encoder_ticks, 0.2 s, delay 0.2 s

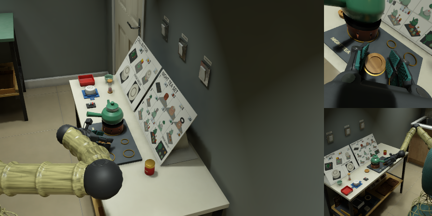R joints 112 48 58 139 29 67 100, 663 -103 51, 80 17 -58, 21 -98 0, 56. Torso joints 489. Base. Camera 125 -1215 1099, 51 65 -57, 82 -57 7
3326,2592,2703,3631,2375,2805,3184,56,489,0,0,2048

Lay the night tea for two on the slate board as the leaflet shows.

3326,2592,2702,3631,2374,2805,3184,68,489,0,0,2048
